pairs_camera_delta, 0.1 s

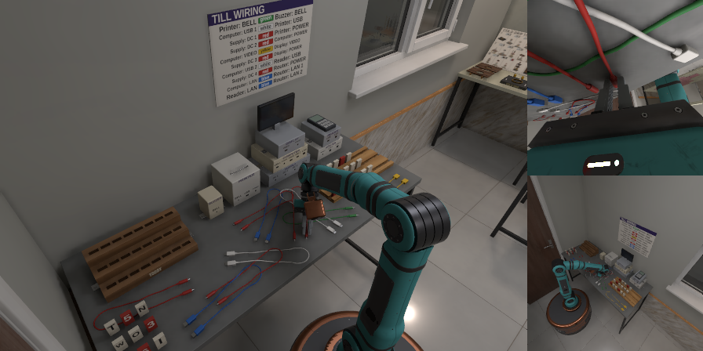R 167 217 1282, -7 100 2, 99 7 -8, 11. Camera 1807, 0 -77 -64

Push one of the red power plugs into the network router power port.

position x=+2 y=-15 z=-6 rotation rx=+0.4 ry=+0.8 rz=+0.6 grip=-11
